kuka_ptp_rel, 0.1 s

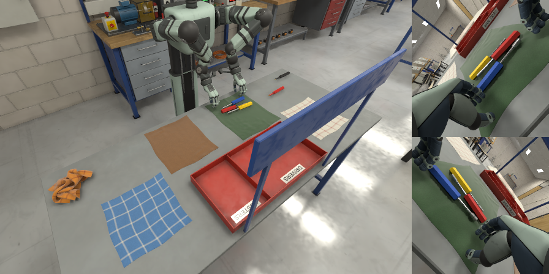R joints 108 5 42 130 61 45 32, 395 -99 26, 0 0 -100, 100 -2 0, 32, tips 12 17 104, 18 62 105, 3 62 105, -11 62 102. L joints 102 11 50 128 67 46 25, 397 89 25, -1 0 -100, -100 2 1, 32, tips 12 -17 104, 18 -62 105, 3 -61 105, -11 -62 102. Torso joints 783. Base. Camera 1177 -713 770, -57 40 -72, 59 81 -1

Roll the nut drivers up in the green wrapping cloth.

R: PTP_REL {A1 -0.37, A2 -0.24, A3 -0.16, A4 -0.28, A5 -0.03, A6 0.23, A7 0.08}
R: GRIP(31.7)
L: PTP_REL {A1 -0.37, A2 0.01, A3 -0.26, A4 -0.32, A5 -0.37, A6 0.37, A7 -0.37}
L: GRIP(31.6)
